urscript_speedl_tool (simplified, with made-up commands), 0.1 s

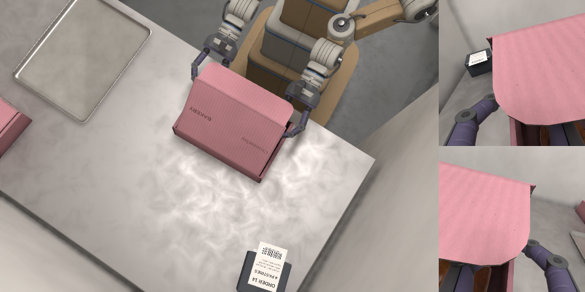R -60 1218 438, -50 33 -80, -87 -18 46, 0, tips 0 -8 144, 0 5 143. L 158 1220 304, -48 33 -81, -82 18 55, 0, tips 0 7 144, 0 -6 143. Base. Camera 1360, -1 98 22, 100 1 0

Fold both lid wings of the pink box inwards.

right: speedl(in_tool([-0.020, 0.005, 0.000, -0.01, 0.10, -0.03]), a=5)
right: rq_move(255)
right: set_thumb([0.000, -0.121, 0.071])
right: set_index([0.000, 0.159, 0.109])
left: speedl(in_tool([-0.018, -0.002, -0.005, 0.00, 0.13, 0.00]), a=5)
left: rq_move(255)
left: set_thumb([0.000, 0.000, 0.000])
left: set_index([0.000, 0.000, 0.000])
set_base([0.000, 0.000, 0.00])
